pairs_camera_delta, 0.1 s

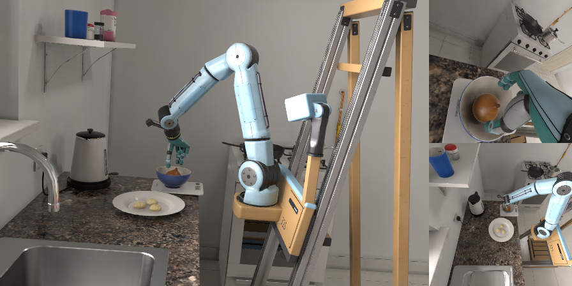R -172 86 1885, -11 98 17, 42 -11 90, 77, tips 15 1 124, 24 93 125, 6 93 125, -10 40 65, -22 40 58. Camera 600, 9 -98 -20

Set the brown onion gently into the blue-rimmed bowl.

position x=+16 y=-53 z=-21 rotation rx=-0.1 ry=+0.0 rz=-0.1 grip=+13 thumb thumb_x=+0 thumb_y=-8 thumb_z=+0 index index_x=+0 index_y=+8 index_z=+0 middle middle_x=+0 middle_y=+8 middle_z=+0 little little_x=+0 little_y=+0 little_z=+1
